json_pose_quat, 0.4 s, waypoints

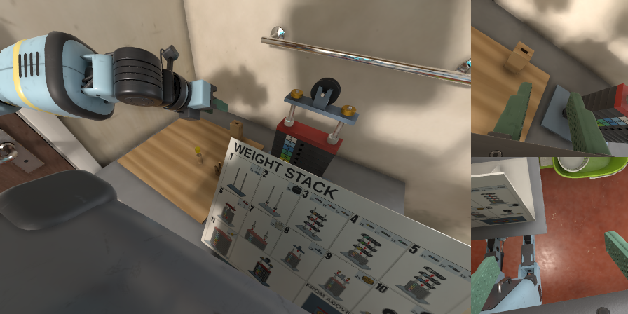R 280 -292 368, 0 1 -100, 0 -100 -1, 110. L 515 266 251, 75 -18 -63, 6 -94 35, 38. Base. Head 27 48. Camera 174 36 513, 60 30 -74, 45 -89 0
{"right": {"position": [0.280, -0.292, 0.368], "rotation": [0.003, -1.000, 0.000, 0.002], "gripper": 0.110}, "left": {"position": [0.515, 0.266, 0.251], "rotation": [0.147, 0.897, 0.102, 0.403], "gripper": 0.038}, "base": [0.000, 0.000, 0.000], "head": [0.471, 0.838]}

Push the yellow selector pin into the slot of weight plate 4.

{"right": {"rotation": [0.002, -1.000, 0.000, 0.002]}, "left": {"position": [0.498, 0.324, 0.174], "rotation": [0.091, 0.826, -0.066, 0.553]}, "head": [0.470, 0.837]}
